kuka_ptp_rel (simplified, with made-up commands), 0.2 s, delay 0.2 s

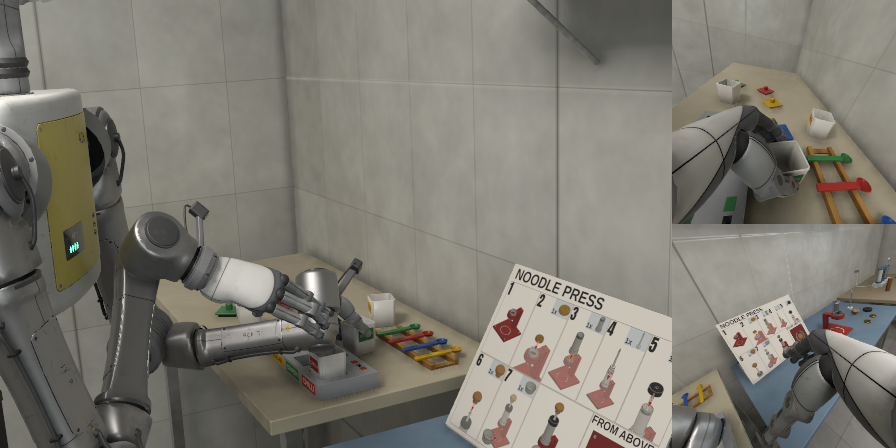R joints 14 2 -72 133 -40 -105 108, 405 73 222, 41 59 -69, 82 -57 0, 104, tips 9 -10 133, 25 112 135, 6 113 135, -11 113 131. L joints 2 12 -9 99 -44 -95 142, 519 472 51, 60 38 -70, 54 -84 0, 47, tips 13 -19 134, 25 -82 135, 6 -82 135, -11 -81 131. Torso joints 792. Base. Camera 464 -1138 612, 1 98 -21, 100 -3 -6

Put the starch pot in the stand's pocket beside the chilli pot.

R: PTP_REL {A1 0.03, A2 -0.08, A3 -0.05, A4 -0.01, A5 -0.06, A6 -0.08, A7 -0.03}
L: PTP_REL {A1 -2.61, A2 2.38, A3 -1.15, A4 7.24, A5 2.82, A6 1.18, A7 -5.35}
L: GRIP(32.8)
L: SET_thumb({thumb_x -2.1, thumb_y 13.7, thumb_z 3.3})
L: SET_index({index_x 1.0, index_y -6.7, index_z 1.0})
L: SET_middle({middle_x 0.3, middle_y -3.6, middle_z 0.2})
L: SET_ring({ring_x 0.0, ring_y -2.8, ring_z 0.8})
